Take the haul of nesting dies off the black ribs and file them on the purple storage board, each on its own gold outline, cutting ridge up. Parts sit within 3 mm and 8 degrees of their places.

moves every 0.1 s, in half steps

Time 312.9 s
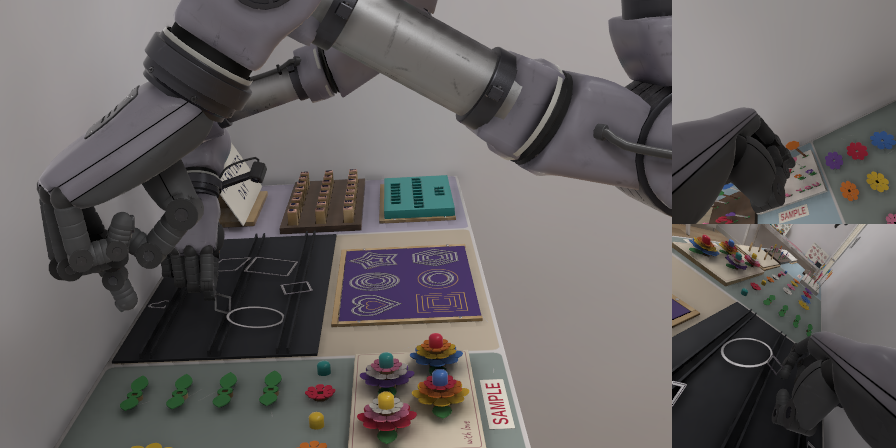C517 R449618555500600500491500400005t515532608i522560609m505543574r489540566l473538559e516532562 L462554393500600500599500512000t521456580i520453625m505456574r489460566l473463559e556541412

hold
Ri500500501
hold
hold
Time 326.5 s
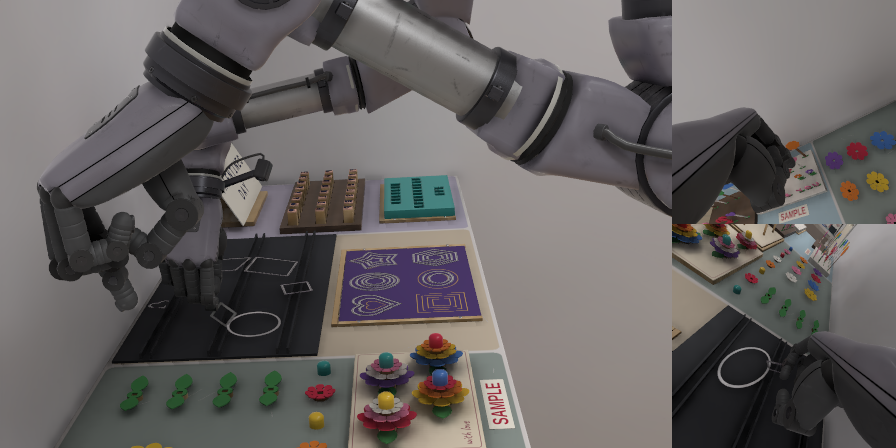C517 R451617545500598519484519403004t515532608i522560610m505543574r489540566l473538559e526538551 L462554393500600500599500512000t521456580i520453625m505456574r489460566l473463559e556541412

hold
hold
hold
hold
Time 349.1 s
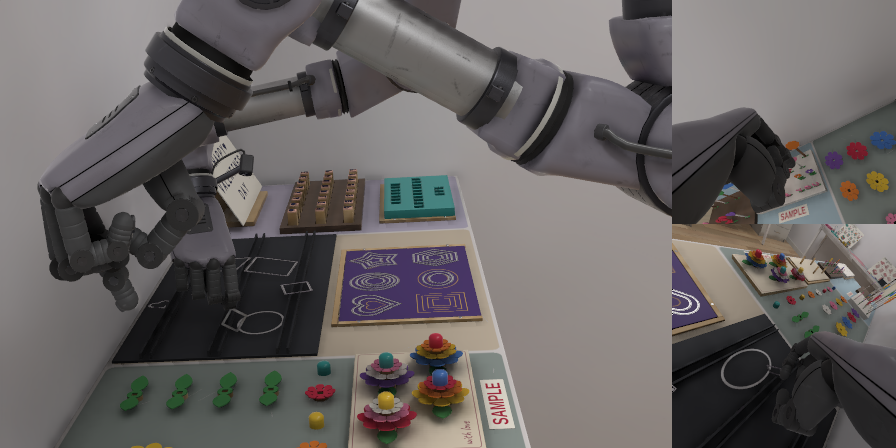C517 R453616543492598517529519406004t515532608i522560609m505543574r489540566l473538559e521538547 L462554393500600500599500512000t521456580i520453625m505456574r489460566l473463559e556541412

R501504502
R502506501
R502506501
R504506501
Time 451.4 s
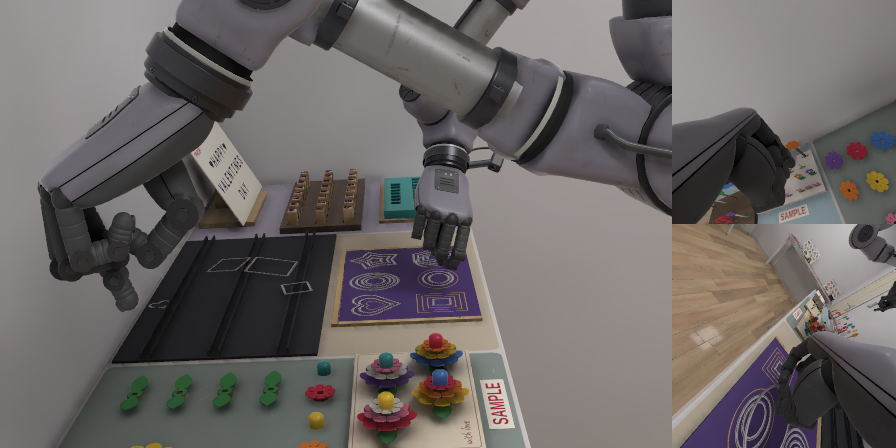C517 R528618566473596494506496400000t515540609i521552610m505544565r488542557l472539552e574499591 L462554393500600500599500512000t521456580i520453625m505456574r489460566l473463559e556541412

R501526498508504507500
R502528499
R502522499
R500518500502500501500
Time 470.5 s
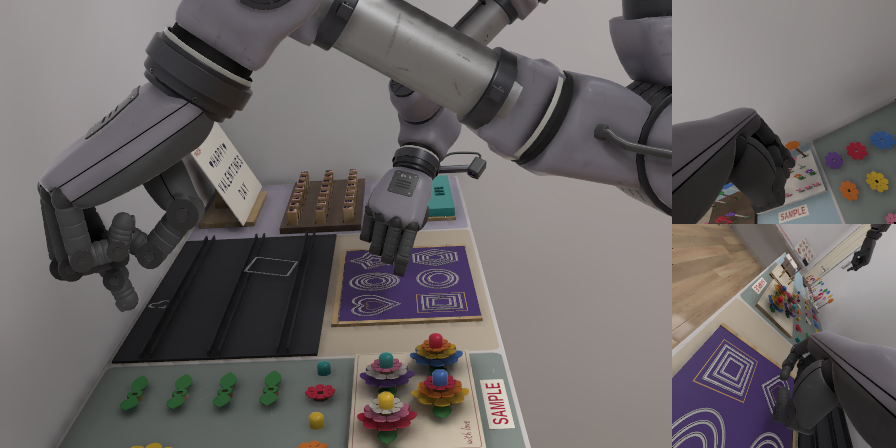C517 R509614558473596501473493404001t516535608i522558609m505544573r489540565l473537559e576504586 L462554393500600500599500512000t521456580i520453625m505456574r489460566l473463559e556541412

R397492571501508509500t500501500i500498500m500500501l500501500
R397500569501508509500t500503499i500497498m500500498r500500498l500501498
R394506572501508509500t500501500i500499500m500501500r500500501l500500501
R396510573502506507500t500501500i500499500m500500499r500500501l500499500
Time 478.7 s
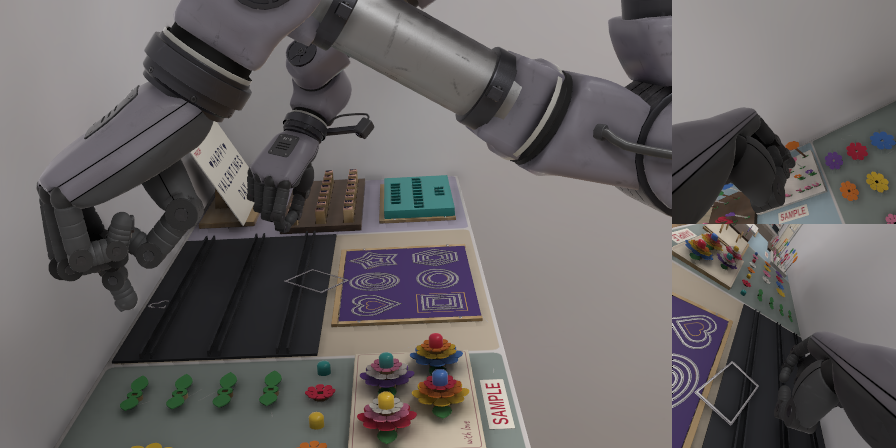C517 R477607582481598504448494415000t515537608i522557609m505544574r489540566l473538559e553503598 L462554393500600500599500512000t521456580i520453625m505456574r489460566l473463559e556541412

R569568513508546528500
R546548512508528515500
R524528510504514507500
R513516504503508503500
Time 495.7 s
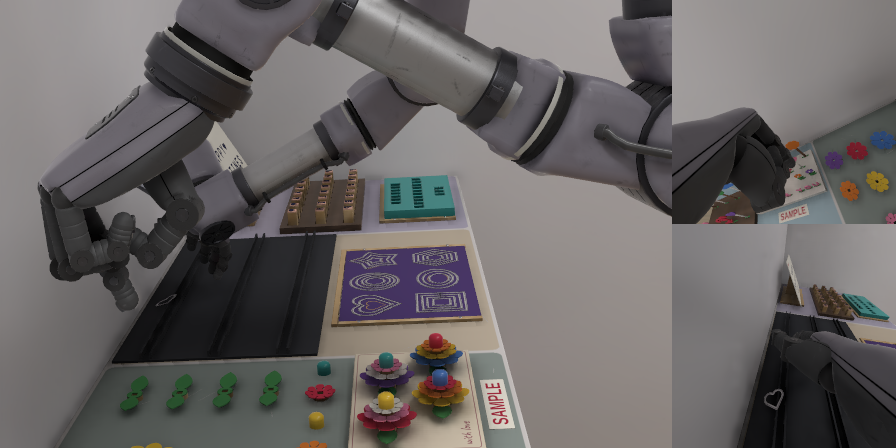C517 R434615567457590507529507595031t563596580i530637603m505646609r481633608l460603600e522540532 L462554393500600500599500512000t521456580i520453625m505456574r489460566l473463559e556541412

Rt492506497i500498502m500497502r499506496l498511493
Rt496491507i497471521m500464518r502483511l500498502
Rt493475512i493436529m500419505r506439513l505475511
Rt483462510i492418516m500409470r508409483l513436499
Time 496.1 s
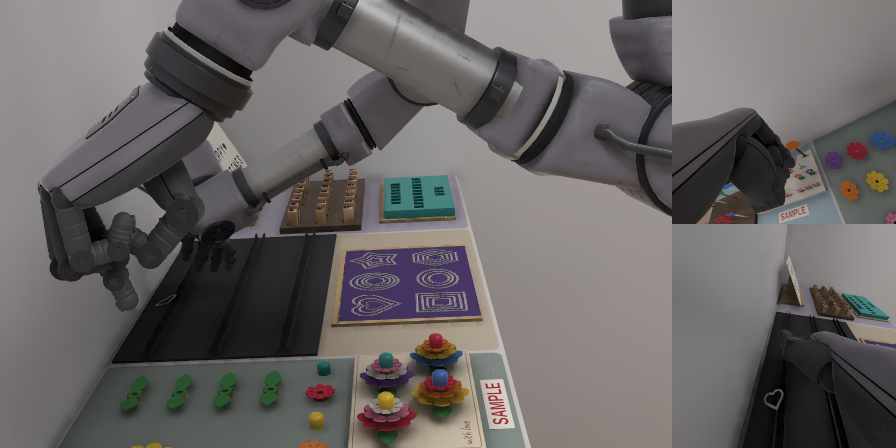C517 R434615567457590507529507595000t554592583i526609623m505603625r483612618l459607598e522540532 L462554393500600500599500512000t521456580i520453625m505456574r489460566l473463559e556541412

Rt471455500i494443503m500440452r505428451l514431470
Rt473465495m500480465r502468452l508457457
Rt484480497l502488473
Rt491492494i500499500m500499494r500500493
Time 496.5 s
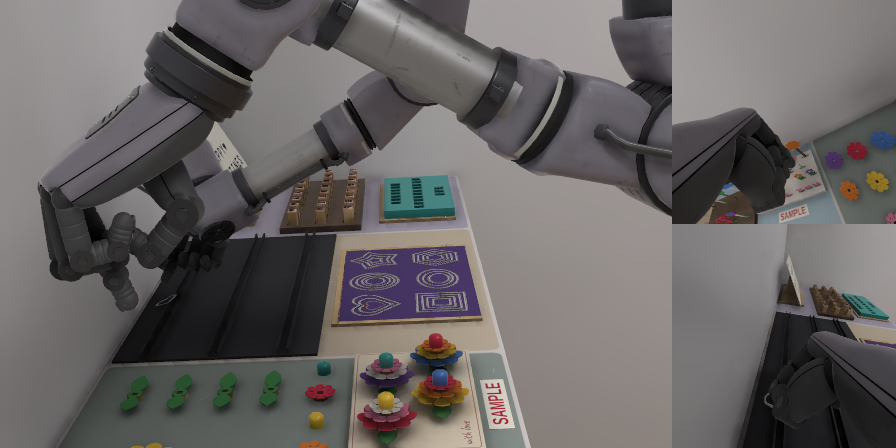C517 R434615567457590507529507595000t525546585i521551626m505543578r489540568l473538564e522540532 L462554393500600500599500512000t521456580i520453625m505456574r489460566l473463559e556541412

Rt496498497i500497499m500500496l500500496
R499504496t498499497i500497499l500500496
R497512489
R497516489i500499500
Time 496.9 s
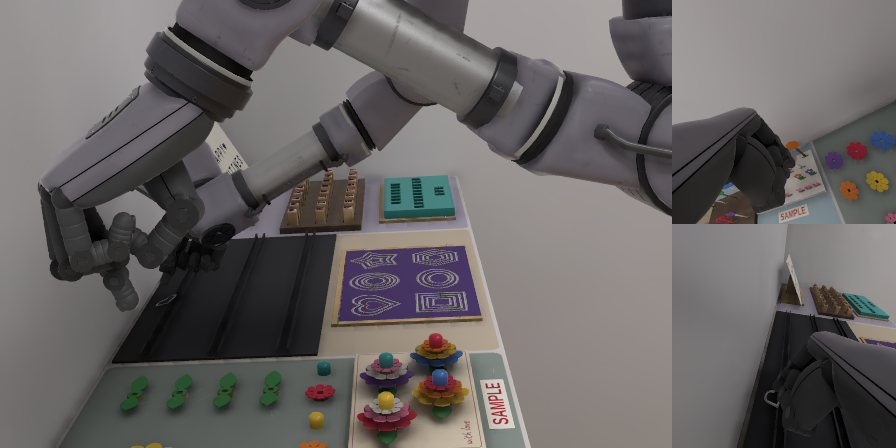C517 R434616566457590507529507595000t521544580i520548625m505543575r489540566l473538560e521540532 L462554393500600500599500512000t521456580i520453625m505456574r489460566l473463559e556541412

R497516495
hold
R500502500
hold
hold
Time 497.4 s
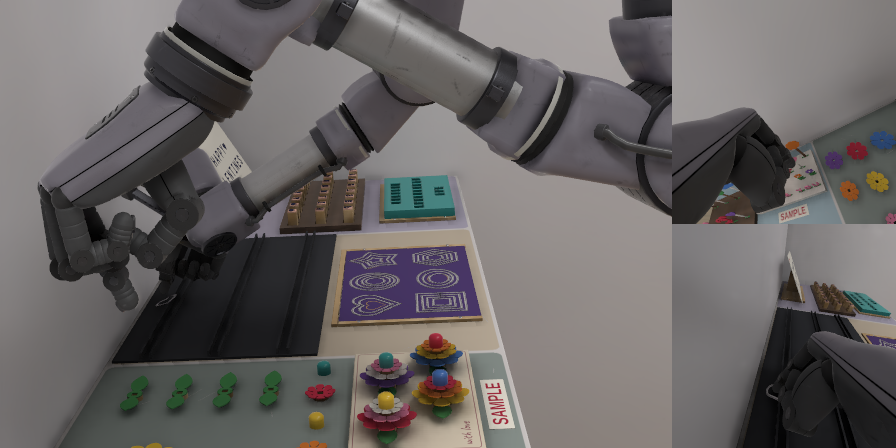C517 R433618566457590507529507595000t521544580i520546624m505543574r489540566l473538560e520540531 L462554393500600500599500512000t521456580i520453625m505456574r489460566l473463559e556541412

R500504500
R500508500
R500510500
R500510500
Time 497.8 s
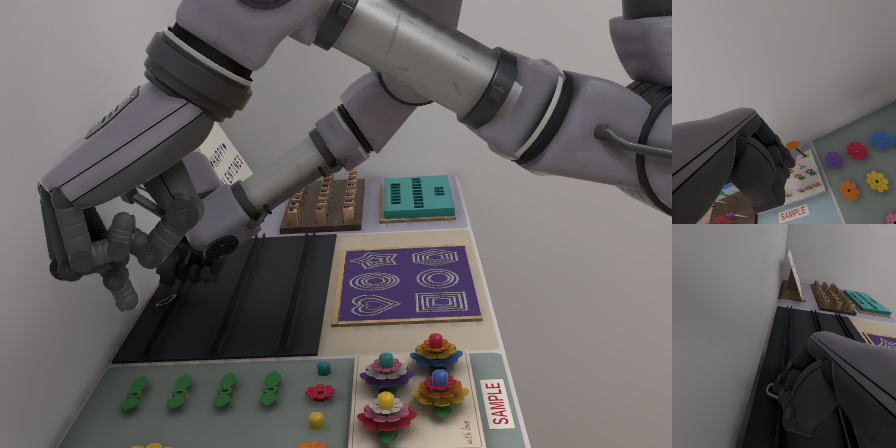C517 R433620566457590507529507595000t521544580i520546624m505543574r489540566l473538560e519540531 L462554393500600500599500512000t521456580i520453625m505456574r489460566l473463559e556541412

R502506501
R504504499
R506502500
R509500499
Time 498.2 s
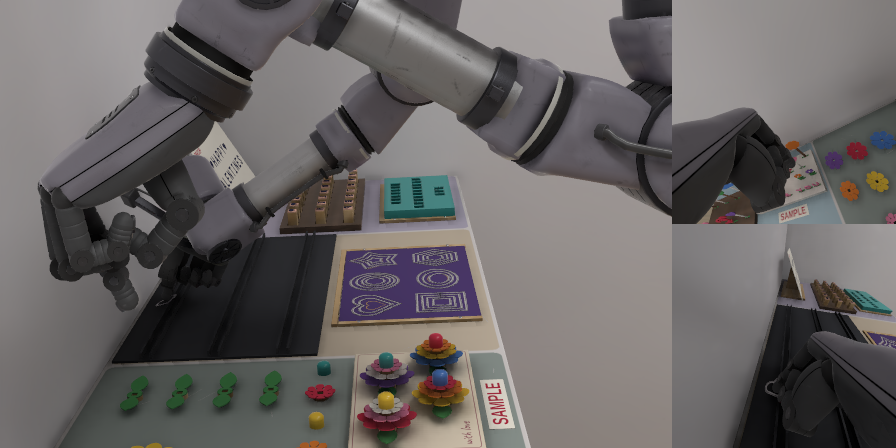C517 R434621565457590507529507595000t521544580i520546624m505543574r489540566l473538560e519540531 L462554393500600500599500512000t521456580i520453625m505456574r489460566l473463559e556541412

R508500500
R511502499
R511504499
R509502499
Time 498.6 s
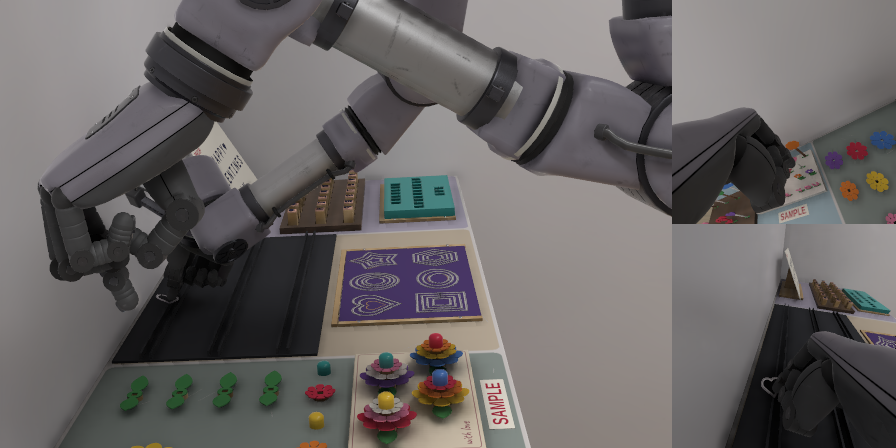C517 R436621565457590507529507595000t521544580i520546624m505543574r489540566l473538560e521540531 L462554393500600500599500512000t521456580i520453625m505456574r489460566l473463559e556541412

R506500500
R506500500
R506498500
R507498498
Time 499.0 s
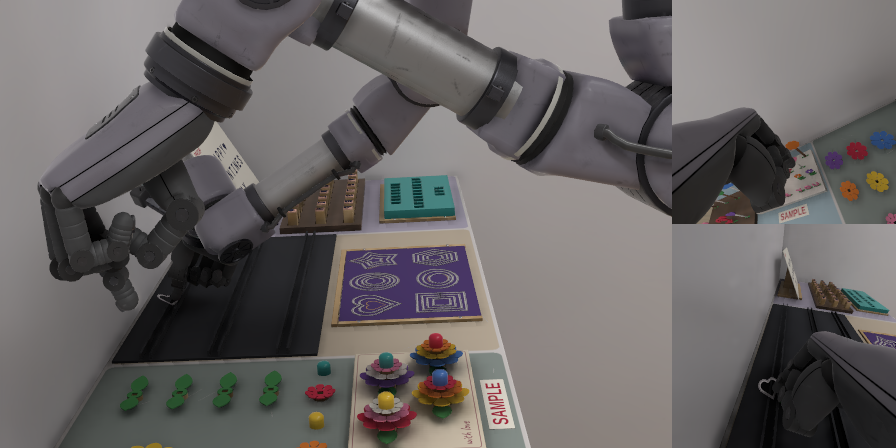C517 R437620565457590507529507595000t521544580i520546624m505543574r489540566l473538560e523540531 L462554393500600500599500512000t521456580i520453625m505456574r489460566l473463559e556541412

R509500499
R511502499
R511504499
R506504500
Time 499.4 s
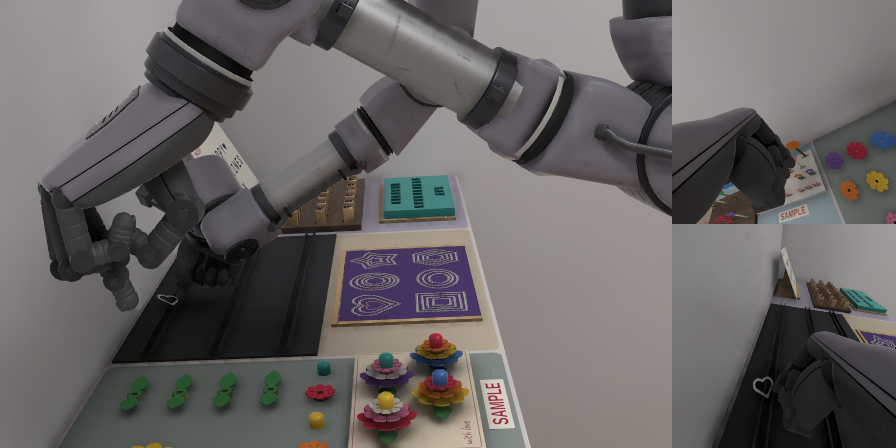C517 R439621565457590507529507595000t521544580i520546624m505543574r489540566l473538560e525541531 L462554393500600500599500512000t521456580i520453625m505456574r489460566l473463559e556541412

R504504499
R506504500
R509506499
R506506500
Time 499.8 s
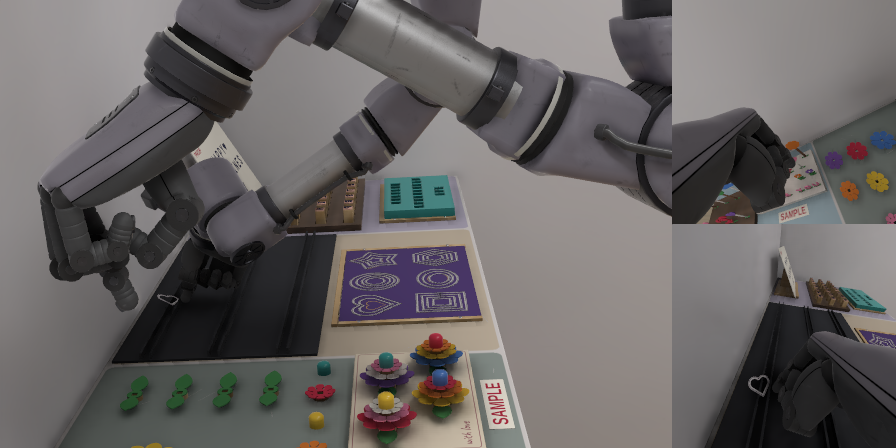C517 R441622565457590507529507595000t521544580i520546624m505543574r489540566l473538560e526541531 L462554393500600500599500512000t521456580i520453625m505456574r489460566l473463559e556541412

R506502500
R508500500
R508502500
R506500500
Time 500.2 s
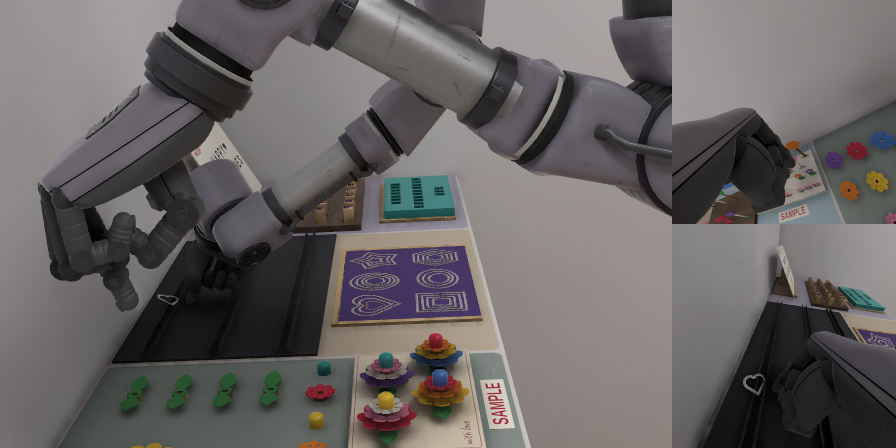C517 R442622565457590507529507595000t521544580i520546624m505543574r489540566l473538560e527541531 L462554393500600500599500512000t521456580i520453625m505456574r489460566l473463559e556541412

R502496499
R500492500
R496484501
R496474501
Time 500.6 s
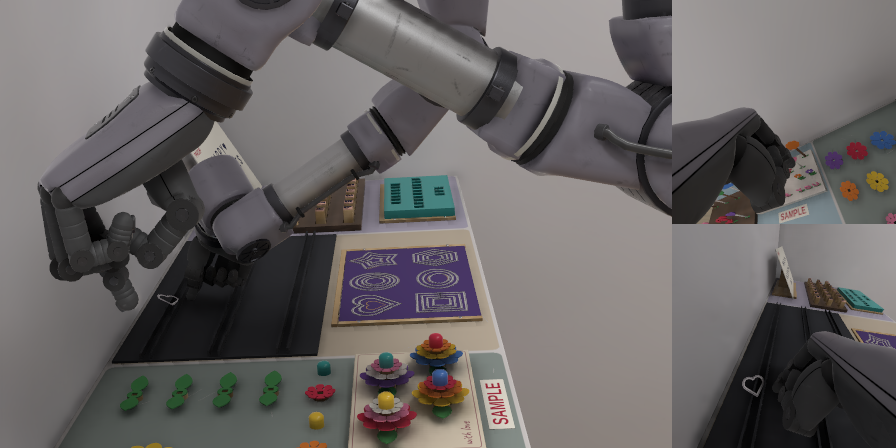C517 R442620565457590507529507595000t521544580i520546624m505543574r489540566l473538560e528541531 L462554393500600500599500512000t521456580i520453625m505456574r489460566l473463559e556541412

R496472501
R498474501
R498478501
R499486502
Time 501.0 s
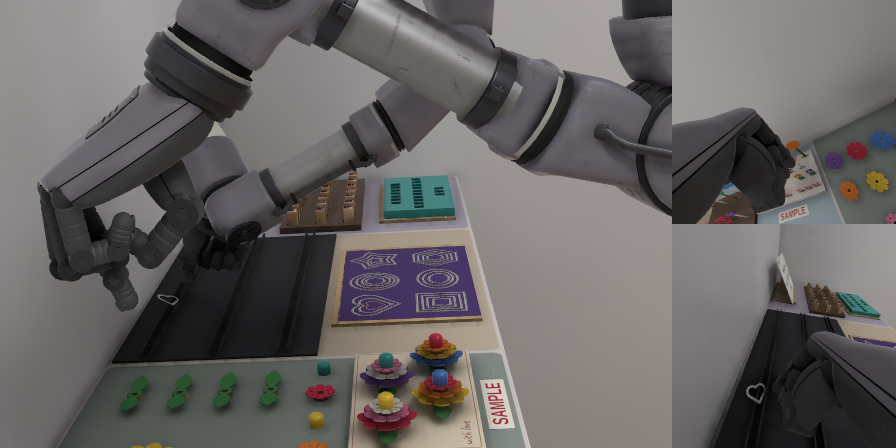C517 R442614565457590506529507595000t521544580i520546624m505543574r489540566l473538560e531541531 L462554393500600500599500512000t521456580i520453625m505456574r489460566l473463559e556541412

R499494502
hold
hold
hold
Rt501502505i501510503
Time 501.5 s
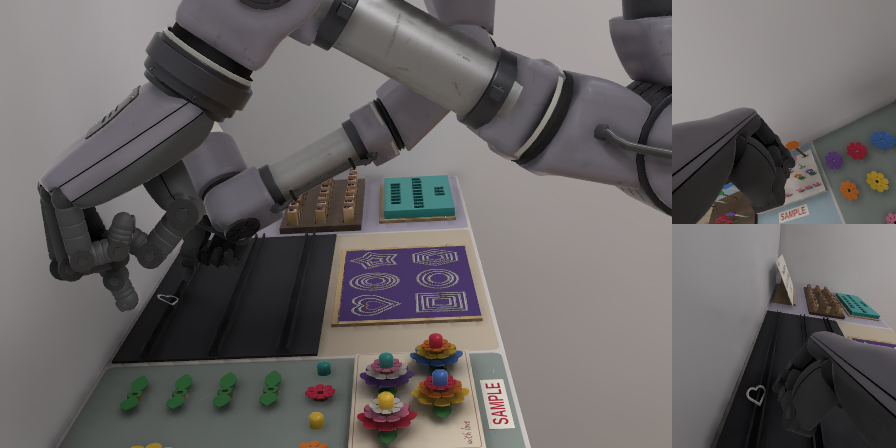C517 R442614565457590507529507595000t521544580i520547624m505543574r489540566l473538560e531541532 L462554393500600500599500512000t521456580i520453625m505456574r489460566l473463559e556541412

Rt498492529i502524505
Rt496468543i504542503
Rt495450534i505548498
Rt496453513
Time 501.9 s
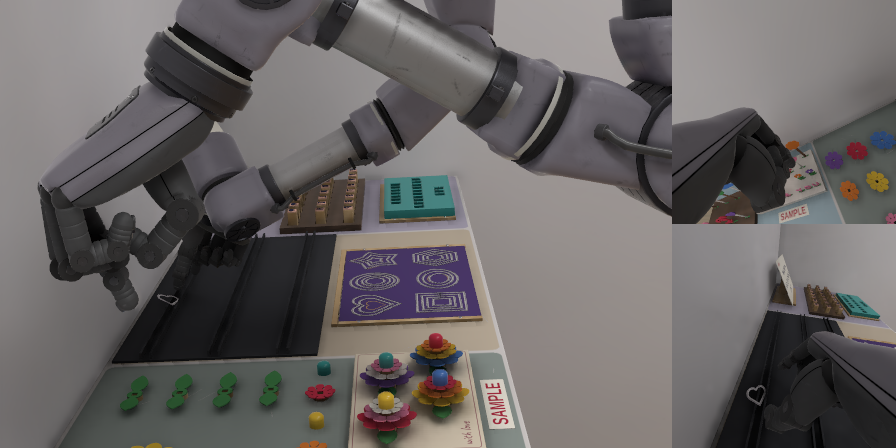C517 R442614565457590507529507595047t516506625i525593628m505543574r489540566l473538560e531541532 L462554393500600500599500512000t521456580i520453625m505456574r489460566l473463559e556541412

Rt499475501i502519496
Rt500490498i501507498
Rt500496499
Rt500502500i500499500
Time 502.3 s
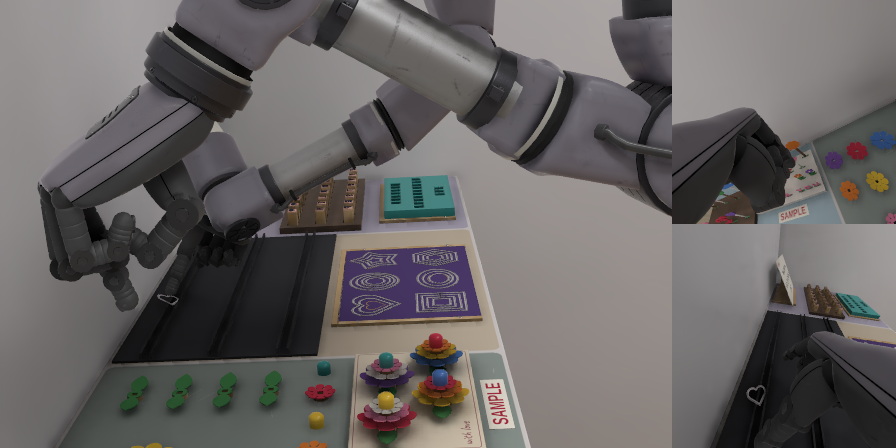C517 R442614565457590507529507595070t515489623i526605625m505543574r489540566l473538560e531541532 L462554393500600500599500512000t521456580i520453625m505456574r489460566l473463559e556541412

R500500500497494495500t499507501i499495501
R502498501495486490500t499510501i499492501
R503498503489476482500t500511500i499491500
R505500504485464474500t500510496i499490499
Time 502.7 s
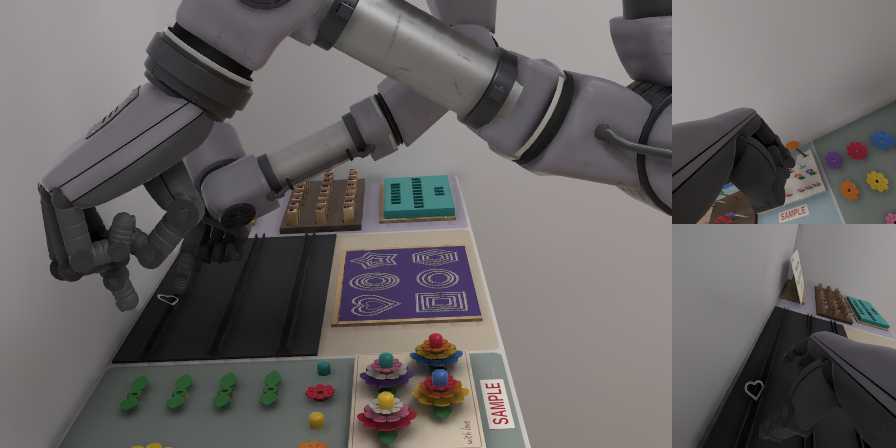C517 R443614565467594495517511598052t515502624i525594626m505543574r489540566l473538560e532541534 L462554393500600500599500512000t521456580i520453625m505456574r489460566l473463559e556541412

R505498506481450473500t500510491i499490495
R506498506477440472500t500510487i499490490
R505498506477432474500t500510488i499491487
R501498502475428478500t500510492i499491489
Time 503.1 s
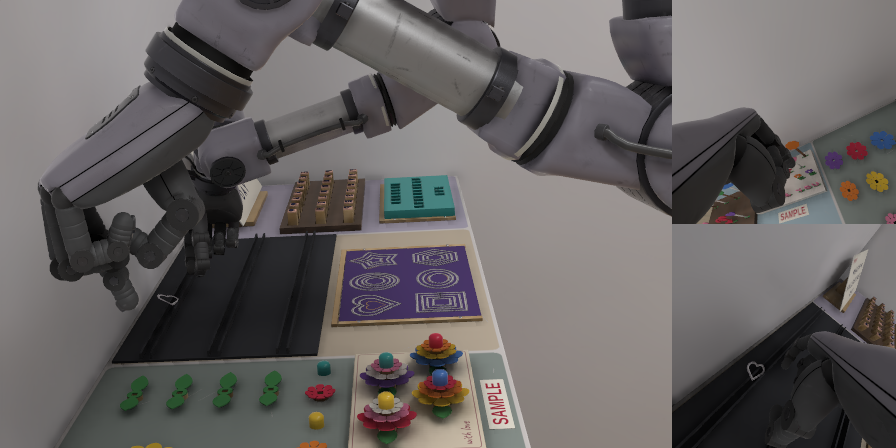C517 R445613565494595470474527593030t515516610i524579613m505543574r489540566l473538560e533540544 L462554393500600500599500512000t521456580i520453625m505456574r489460566l473463559e556541412

R502500501477426487500t500510497i499491494
R502500501479422494500t500510499i499491498
R502500501483422501500t500510500i499490500
R498498499484422510500t500508500i499490500
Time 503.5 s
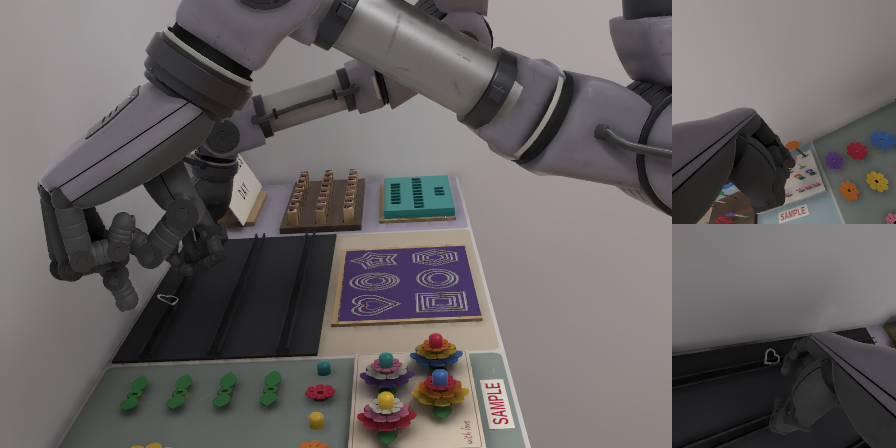C517 R446613565518590461429540559012t515528609i523567610m505543574r489540566l473538560e533537557 L462554393500600500599500512000t521456580i520453625m505456574r489460566l473463559e556541412

R498500499488424517500i499489500
R498500499492424525500t500503500i499495500
R499500498496426532500t500504500i499495500
R499500498501430538500t500495499i500498499
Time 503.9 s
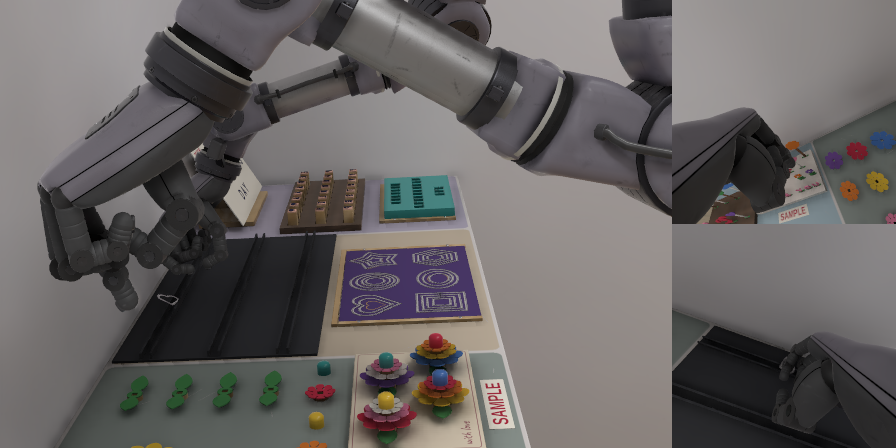C517 R445613564520593469403524508002t515533609i522558610m505543574r489540566l473538560e534533565 L462554393500600500599500512000t521456580i520453625m505456574r489460566l473463559e556541412

R499500496506436542500t501498499i500494498m500500498r500500498l500500498
R495500496513440548500t500501500i500499500m500500499r500500499l500500499
R493502496518446551500m500500501r500500501l500500501
R490504497523450553500t500505500m500500501r500500501l500500501
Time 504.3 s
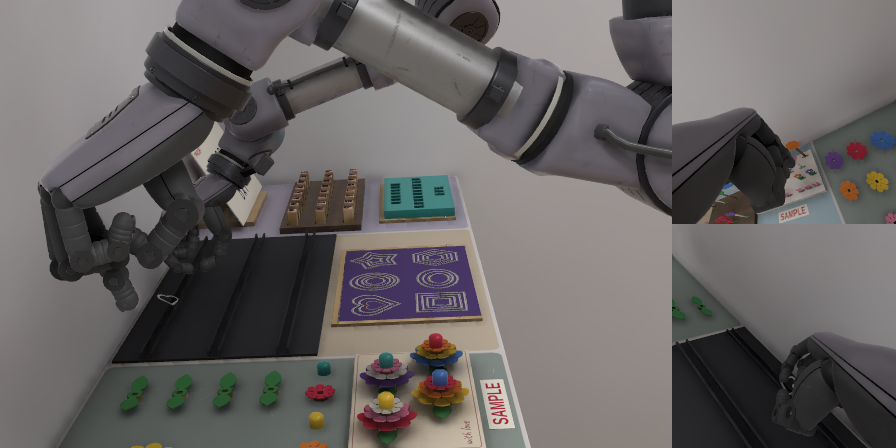C517 R443613564495599484407490465002t515533608i522556609m505543574r489540566l473538559e537530570 L462554393500600500599500512000t521456580i520453625m505456574r489460566l473463559e556541412

R489506496528458552500t500502499i500499499
R482506497532464552500t500501500i500501500
R478508495535470549500i500499500
R474510496535478544500t500503499i500498499m500500499r500500499l500500499
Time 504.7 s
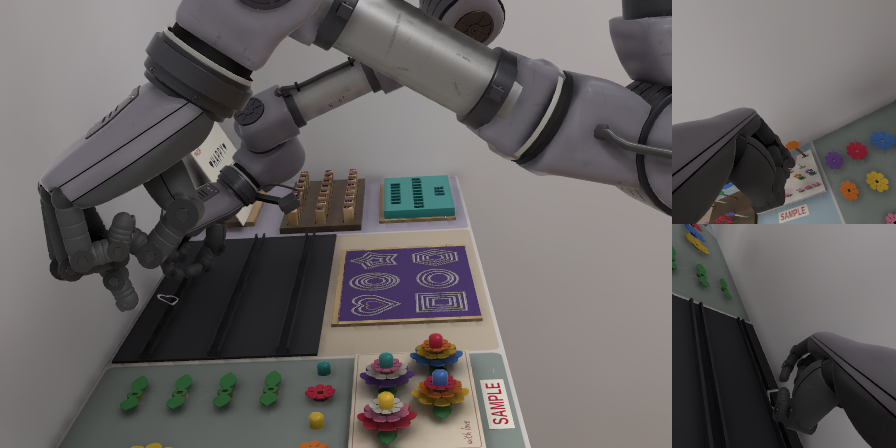C517 R437615564460592503427470438000t516535608i522556609m505543574r489540566l473538559e539530570 L462554393500600500599500512000t521456580i520453625m505456574r489460566l473463559e556541412

R471510498531484535500t500501500i500501500m500501500r500501500l500499500
R470510497528488525500m500500501r500500501l500500501
R475508499520492517500t500500501m500500501r500500501l500500501
R482508499513496512500
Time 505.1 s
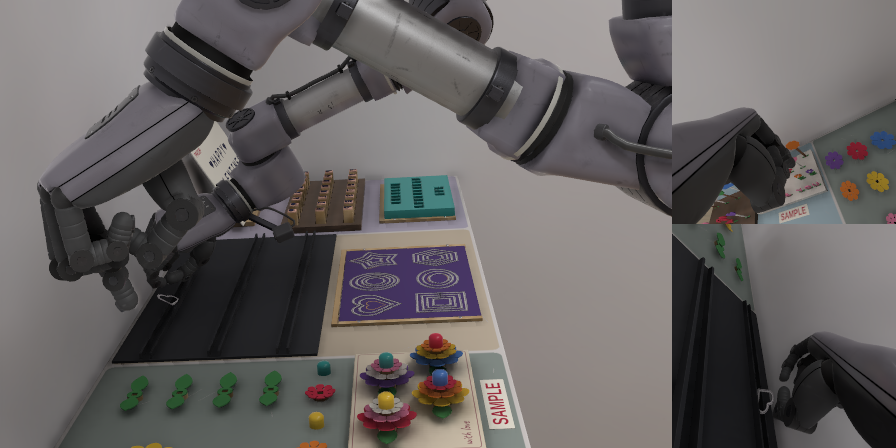C517 R431616564445582514437470428000t515536608i522557609m505544575r489540566l473537560e535532568 L462554393500600500599500512000t521456580i520453625m505456574r489460566l473463559e556541412

R490504499506498506500
hold
R500500500
hold
hold
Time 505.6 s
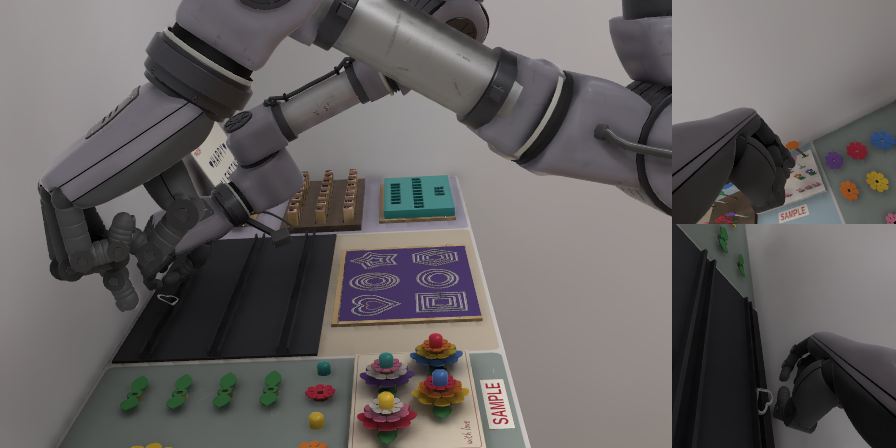C517 R430617564443581516438471427000t515536609i522557609m505544575r489540566l473537560e533532567 L462554393500600500599500512000t521456580i520453625m505456574r489460566l473463559e556541412

R502508501499498502500
R503514503501498504500
R501514502
R498512501
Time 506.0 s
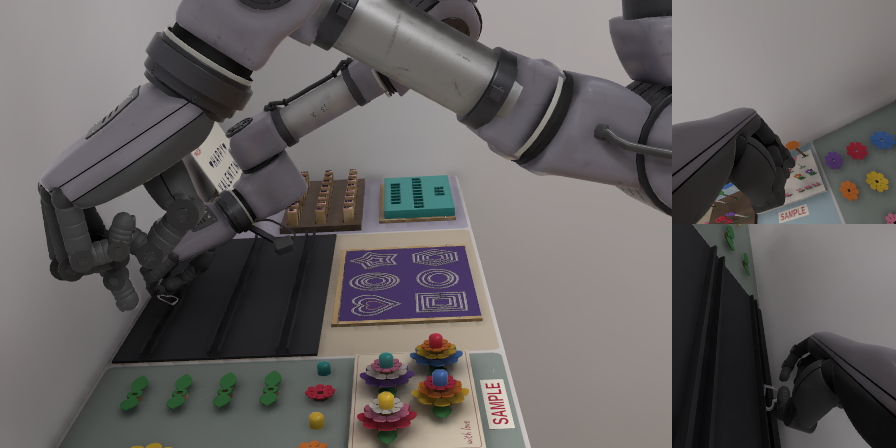C517 R430619564441579516439470426000t515536609i522557609m505544575r489540566l473537560e531532567 L462554393500600500599500512000t521456580i520453625m505456574r489460566l473463559e556541412

R496512499
R496510501
R498508499
R498506499
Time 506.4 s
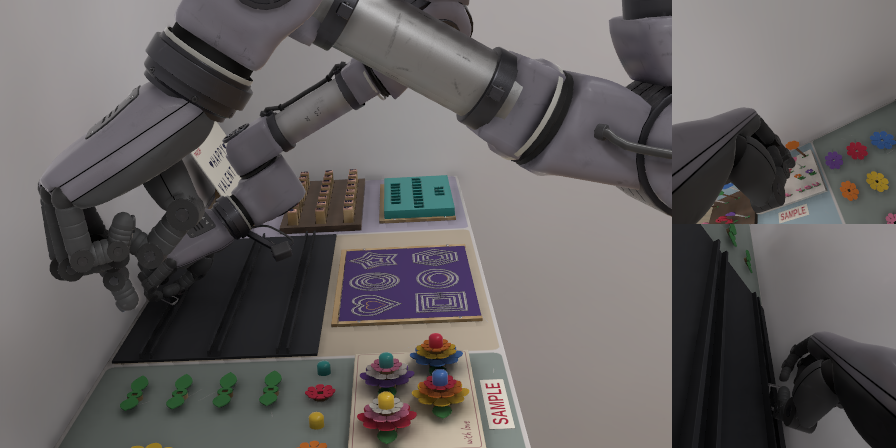C517 R429621564441579516439470426000t515536609i522557609m505544575r489540566l473537560e528532566 L462554393500600500599500512000t521456580i520453625m505456574r489460566l473463559e556541412

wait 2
Rt500501500
Rt500505500i500496501
hold
Rt500504500i500495500
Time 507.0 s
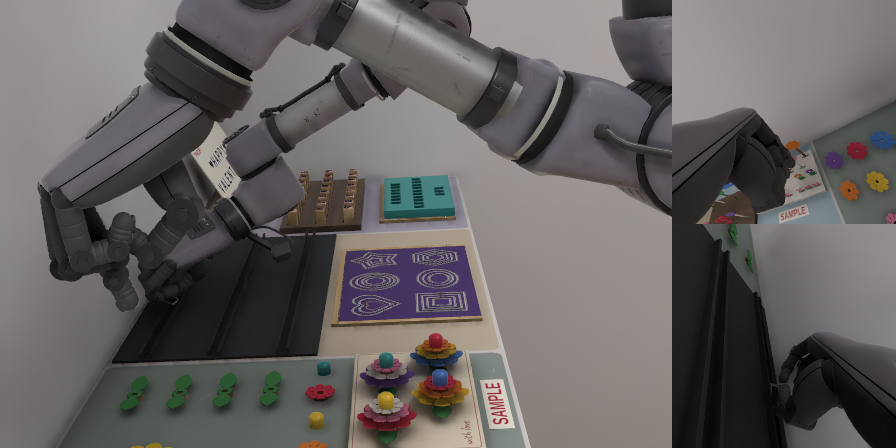C517 R429621564441579516439470426000t515539609i522555610m505544575r489540566l473537560e528532566 L462554393500600500599500512000t521456580i520453625m505456574r489460566l473463559e556541412

Rt500500499i500498499
Rt501503498i500496498m500500498r500500498l500500498
Rt501504498i500496498m500500497r500500497l500500497
Ri500496498m500500497r500500497
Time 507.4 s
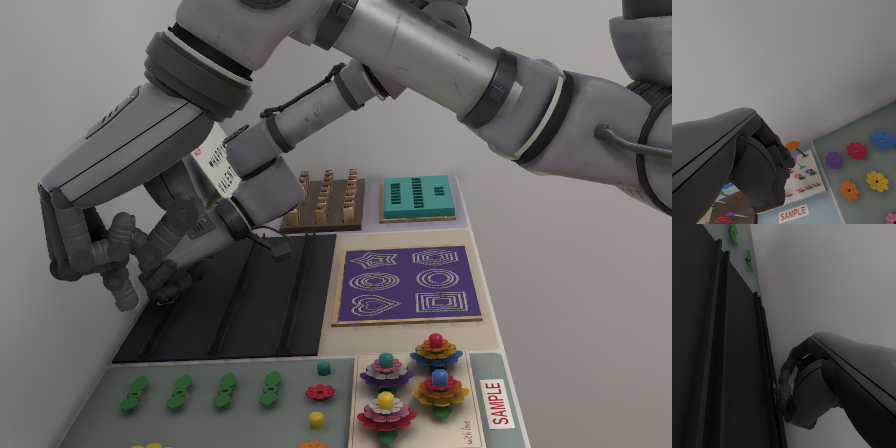C517 R429621564441579516439470426000t516541608i521551609m505544573r489540565l473537558e528532566 L462554393500600500599500512000t521456580i520453625m505456574r489460566l473463559e556541412

Rt500502499i500498499m500500497r500500497l500500497
Rm500500497r500500497
Rt500500499i500500499m500500499r500500499l500500499
Rt500496500i500505500m500500502r500500502l500500502
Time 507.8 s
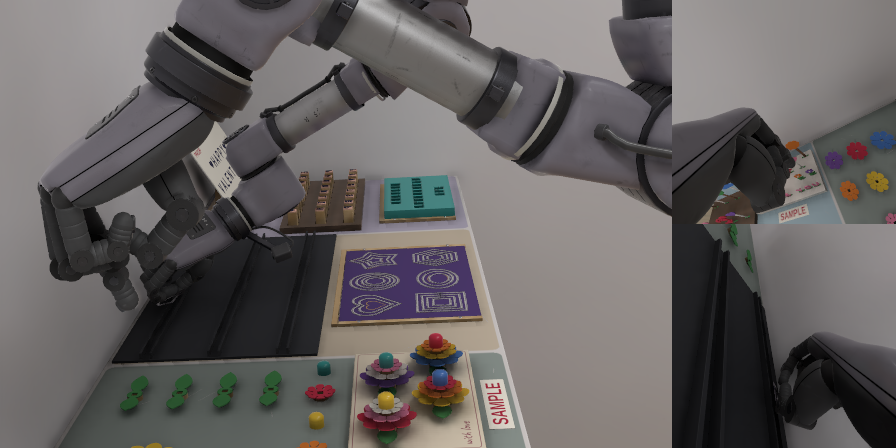C517 R429621565441579516439470426000t515541608i521552609m505544570r489540561l473537555e528532566 L462554393500600500599500512000t521456580i520453625m505456574r489460566l473463559e556541412

Rt500492501i501508500m500500504r500500504l500500504
Rt500492501i501507501m500500504r500500504
hold
hold
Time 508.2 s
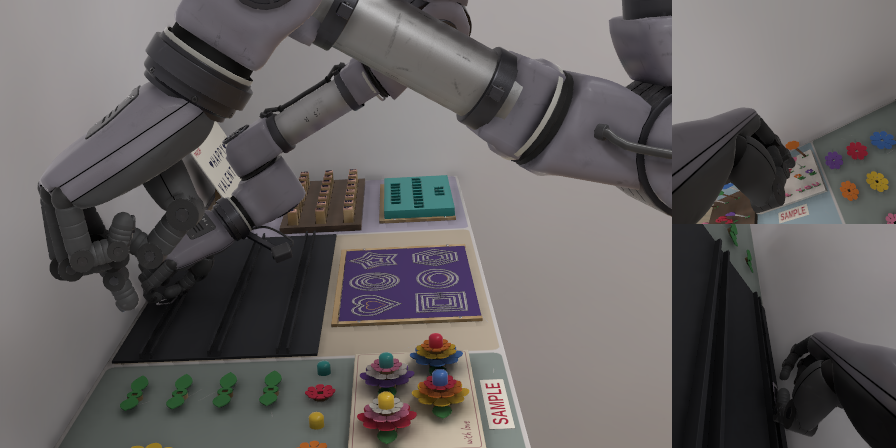C517 R429621565441579516439470426003t515533608i522560610m505544574r489540566l473537559e528532566 L462554393500600500599500512000t521456580i520453625m505456574r489460566l473463559e556541412

hold
hold
R500492500
R500480500
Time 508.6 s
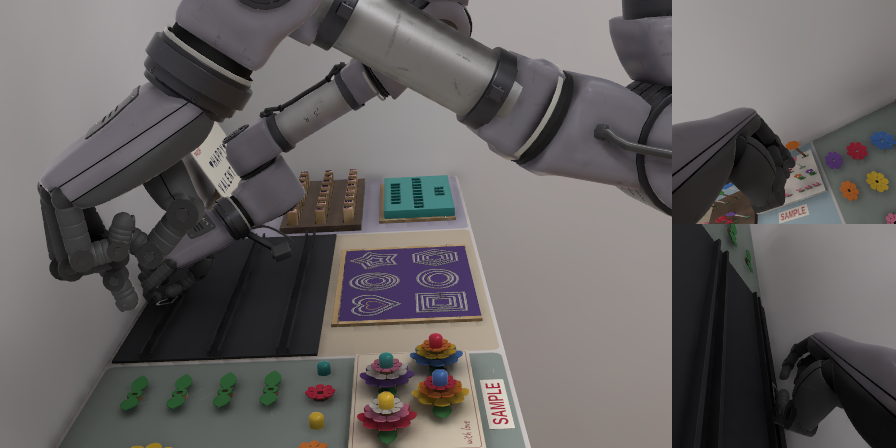C517 R429621564441579516439470426004t515532608i522560610m505544574r489540566l473537559e528532567 L462554393500600500599500512000t521456580i520453625m505456574r489460566l473463559e556541412

R500472500
R498468499
R500478500
hold
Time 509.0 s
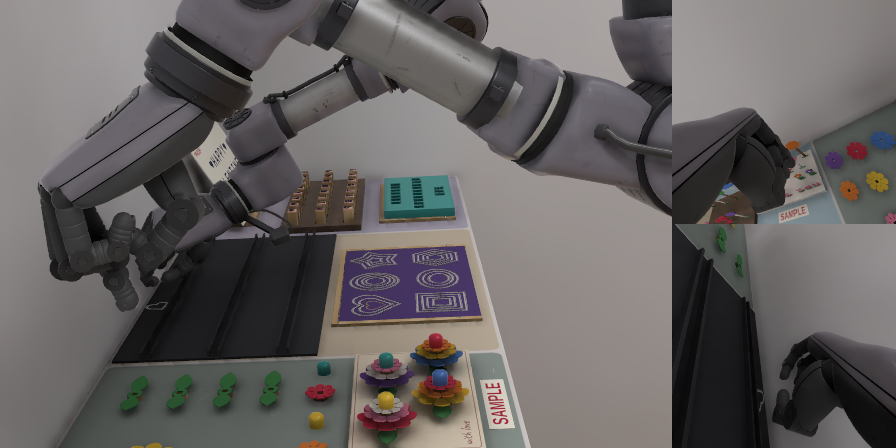C517 R429615564441579516439470426004t515532608i522560610m505544574r489540566l473537559e533531568 L462554393500600500599500512000t521456580i520453625m505456574r489460566l473463559e556541412

R500498500
hold
hold
R502500501496500499500
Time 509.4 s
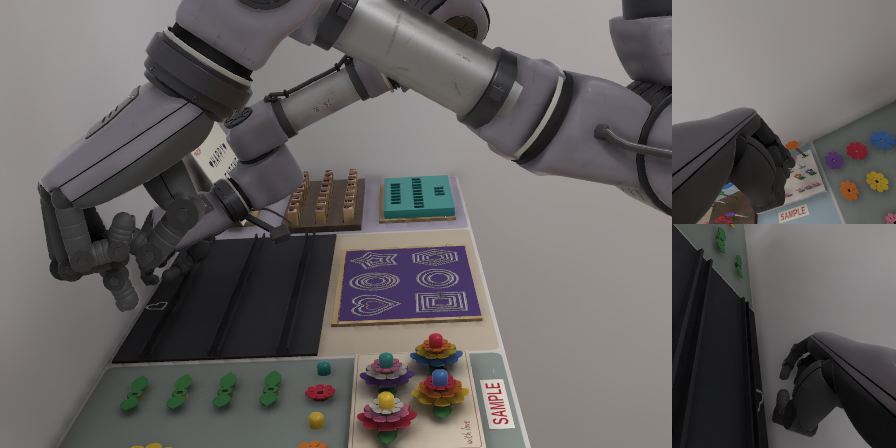C517 R429615564441580516439470427004t515532608i522560610m505544574r489540566l473537559e534531568 L462554393500600500599500512000t521456580i520453625m505456574r489460566l473463559e556541412

R504498501492502493500
R508498502484506485500
R510498501476510476500
R513498504470516468500
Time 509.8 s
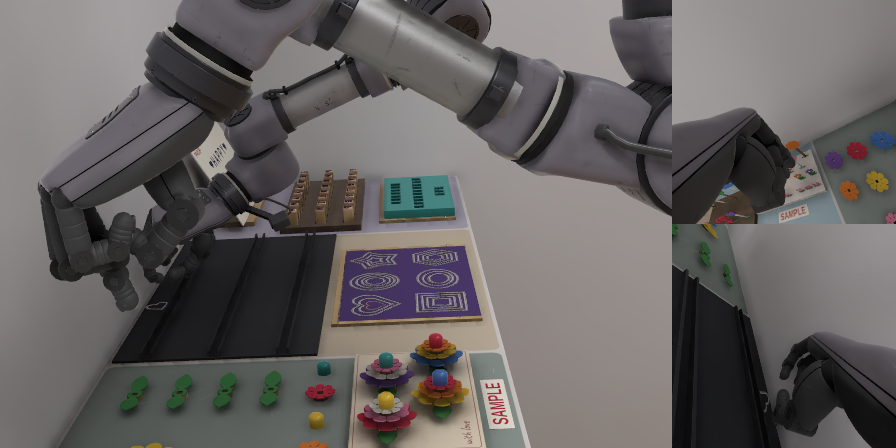C517 R432615564454588506431469435004t515532608i522560610m505544574r489540566l473537559e534531569 L462554393500600500599500512000t521456580i520453625m505456574r489460566l473463559e556541412

R513496504464522460500
R513498504462528453500
R511498504463534449500
R510498503468544446500
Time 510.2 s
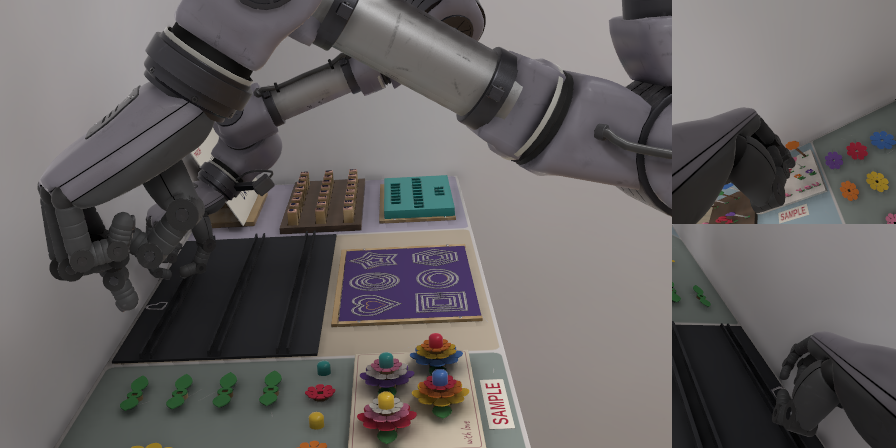C517 R436615565488598487410483460005t515532608i522560610m505544574r489540566l473537559e532531569 L462554393500600500599500512000t521456580i520453625m505456574r489460566l473463559e556541412

R510500503471552443500
R508500502479558445500
R507500504485564447500
R508502502489570453500
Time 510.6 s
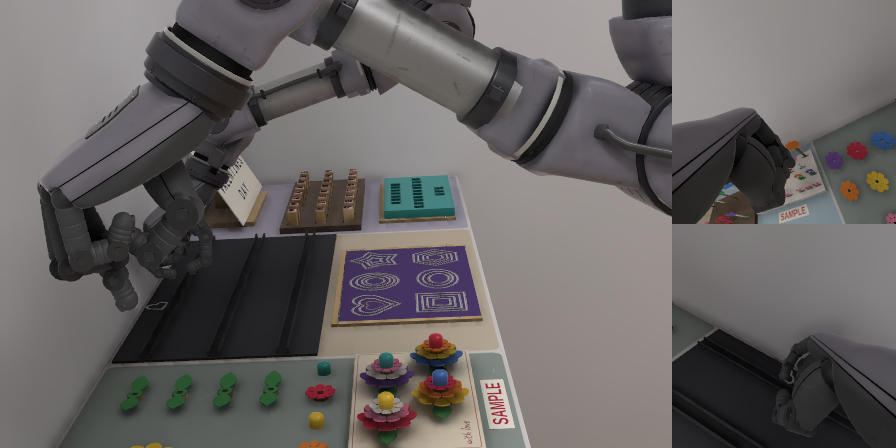C517 R439614565517594470402520505005t515532608i522560610m505544574r489540566l473537559e529533565 L462554393500600500599500512000t521456580i520453625m505456574r489460566l473463559e556541412

R507502504496574459500i500501500
R508502502502576467500t500497500i500504500
R506502500508580473500t500493501i501507500
R504502499512582481500t500492501i501507500
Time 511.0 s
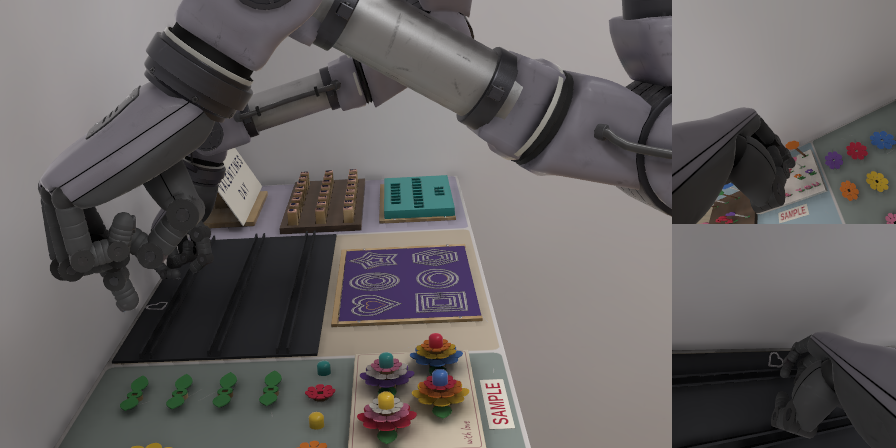C517 R441615565518590461429540558012t515528609i523565610m505544574r489540566l473537559e527536558 L462554393500600500599500512000t521456580i520453625m505456574r489460566l473463559e556541412

R502502499516584490500t500495500
R502504499521582500500
R501508496525580508500
R495510494526578518500
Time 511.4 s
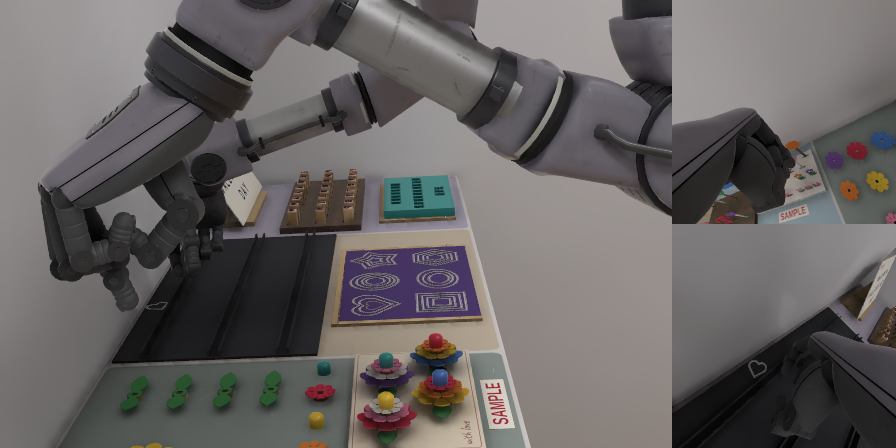C517 R440616566494596471477527594016t515524609i523568610m505544574r489540566l473537559e527539546 L462554393500600500599500512000t521456580i520453625m505456574r489460566l473463559e556541413

R489512495525576527500
R485514495525564529500
R482516497521550527500
R484514497516534524500
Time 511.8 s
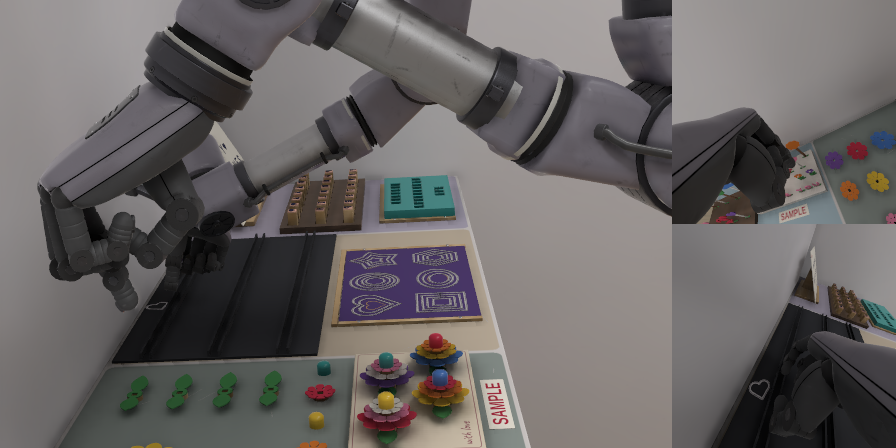C517 R435619566467594496516510598017t515524609i523568610m505544574r489540566l473537559e523540535 L462554393500600500599500512000t521456580i520453625m505456574r489460566l473463559e556541413

R488510498509520517500
R492506500503510509500
hold
hold
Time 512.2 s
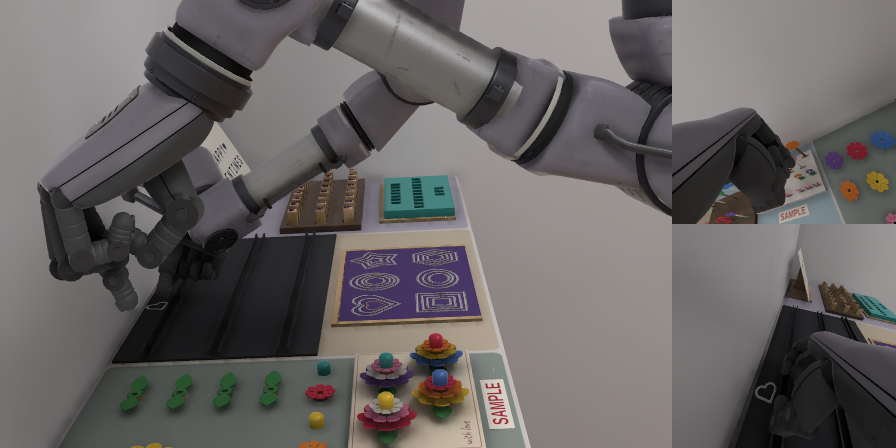C517 R434619566461592502522508597017t515524609i523568610m505544574r489540566l473537559e520540532 L462554393500600500599500512000t521456580i520453625m505456574r489460566l473463559e556541412

R494506500502500501500
R485510500
R482512499501500502500
R485514500501502502500
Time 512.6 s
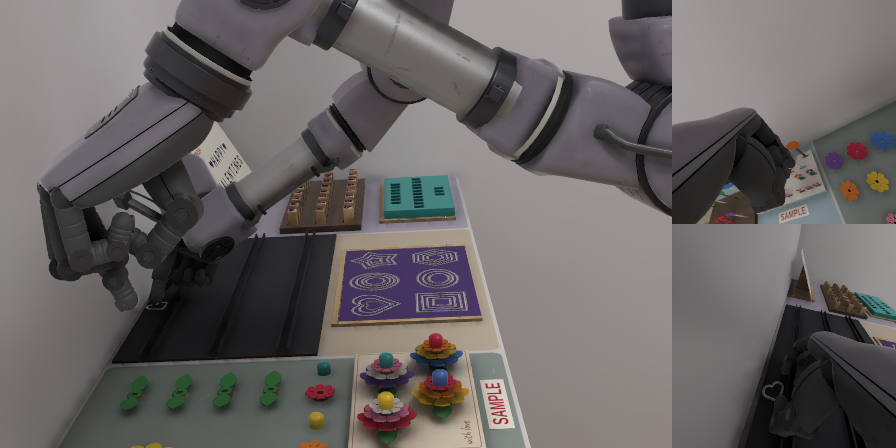C517 R431622566460592503523507597017t515524609i523568610m505544574r489540566l473537559e516539532 L462554393500600500599500512000t521456580i520453625m505456574r489460566l473463559e556541412

R492516500
R496514501
R499512502
R502510501
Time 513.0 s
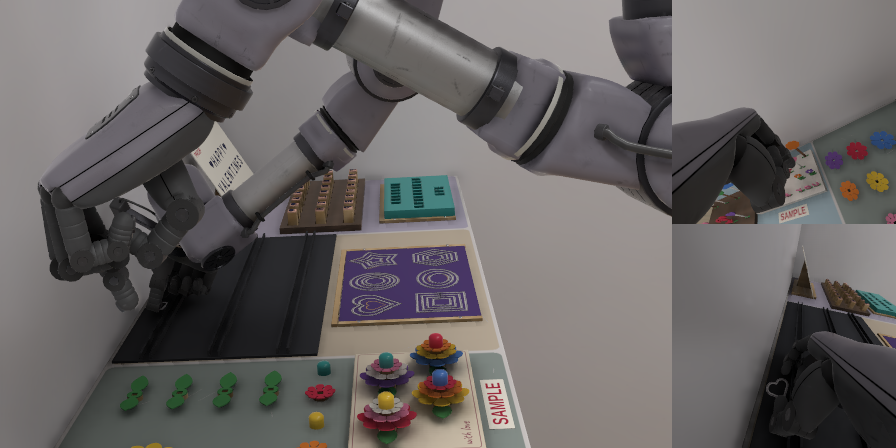C517 R430625566460591503523507597017t515524609i523568610m505544574r489540566l473537559e513538531 L462554393500600500599500512000t521456580i520453625m505456574r489460566l473463559e556541412

R500508500
R500506500
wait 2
Rt500502500i500498500
Rt500505500i499495500
